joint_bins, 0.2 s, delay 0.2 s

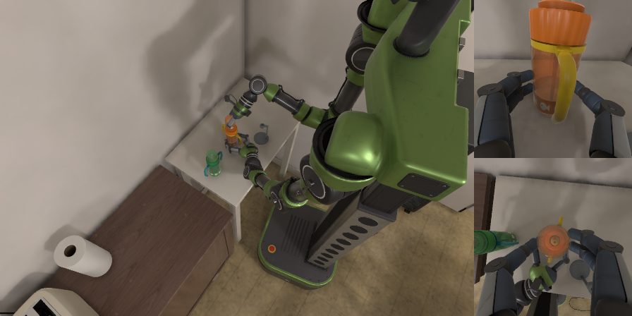R joints 2 -4 116 41 -87 86, 524 -163 998, 45 0 -89, -1 -100 0, 44, tips 0 -30 145, 12 31 146, -12 31 146. L joints -40 11 39 141 -41 -56, 518 -162 850, 90 -41 -12, -42 -91 0, 55, tips 0 36 145, 12 -36 146, -12 -36 147. Torso joints 744. Camera 158 570 2048, 21 -46 -86, -92 -39 -2

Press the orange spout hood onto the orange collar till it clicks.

129 112 131 132 153 105 57 128 137 124 128 120 126 128 120 126 128 128 129 128 128 128 81 128 128 128 128 128 128 128 128 128 128
